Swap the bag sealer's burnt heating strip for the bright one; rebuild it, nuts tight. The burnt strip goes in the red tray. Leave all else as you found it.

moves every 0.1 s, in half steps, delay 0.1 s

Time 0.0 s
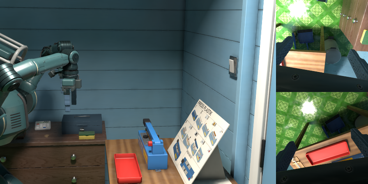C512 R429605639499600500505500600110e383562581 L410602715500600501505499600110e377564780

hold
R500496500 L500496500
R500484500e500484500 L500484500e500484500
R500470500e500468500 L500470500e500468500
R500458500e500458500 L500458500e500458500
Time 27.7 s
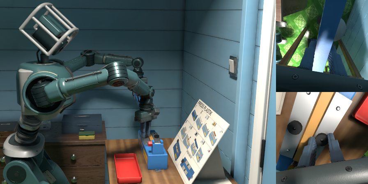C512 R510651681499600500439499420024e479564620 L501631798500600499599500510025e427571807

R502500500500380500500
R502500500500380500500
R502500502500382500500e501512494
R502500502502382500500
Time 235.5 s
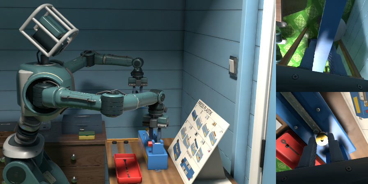C512 R520650655499600500592501461023e475589594 L501631798500600499599500510025e427572807

R500500498498620500500
R498500498498618500500
R498500498500618500500
R498500498500618498500
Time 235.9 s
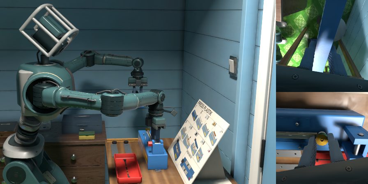C512 R520650655499600500527500404023e475588594 L501631798500600499599500510025e427572807

R498500498500620500500
R500500498500618500500
R500500498498620500500e502492502
R500500498498618500500
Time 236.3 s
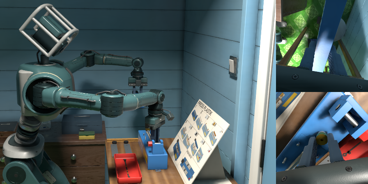C512 R520650655499600500442500419022e475589594 L501631798500600499599500510025e427572807

R500500498500620500500
R500500498500620500500
R500500498500610500500
R500500498500570500500
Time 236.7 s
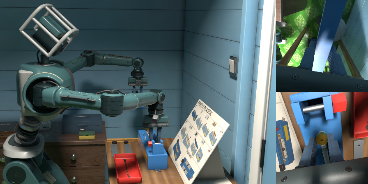C512 R520650655499600500400499494022e475588594 L501631798500600499599500510025e427572807

hold
R500500498498504500500
hold
R500500498500500500500
